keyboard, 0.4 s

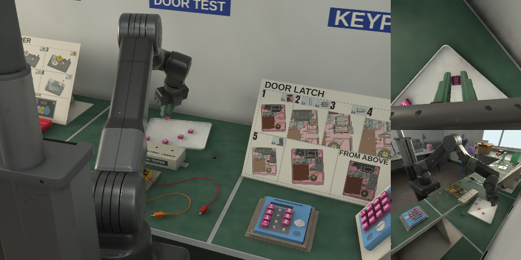R -97 726 1460, -23 92 31, 80 0 59, 16. Base. Camera 1562, 0 48 88, 100 -1 0

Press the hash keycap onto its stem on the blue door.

> d5 r13 s6 e1 l2 x16
